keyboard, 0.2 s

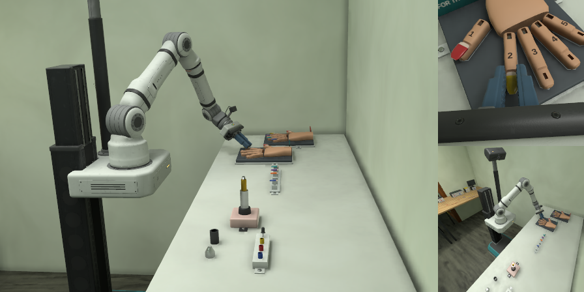R 101 532 2088, 68 61 -41, -52 1 -85, 13. Base. Camera 581, -1 25 97, 100 4 0

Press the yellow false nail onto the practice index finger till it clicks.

> z10
